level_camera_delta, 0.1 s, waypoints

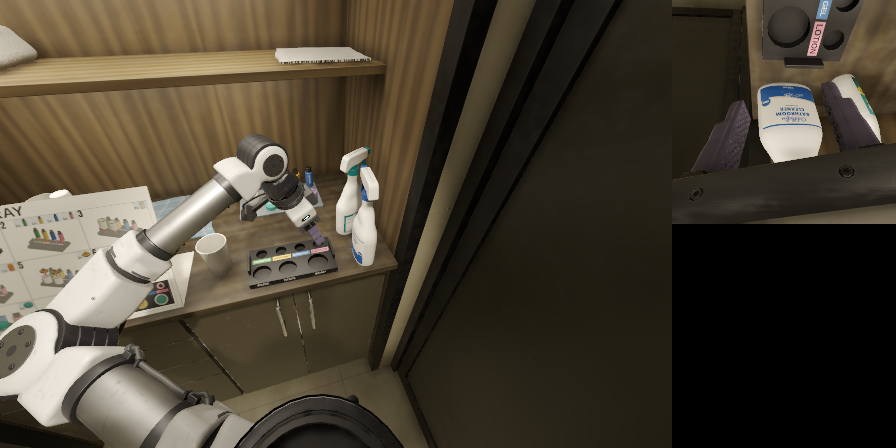R -58 398 424, 27 93 23, -55 -4 83, 61. Base. Camera 648, 0 67 74, 100 0 0

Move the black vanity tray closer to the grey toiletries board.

R479532514497533514498 B500500499
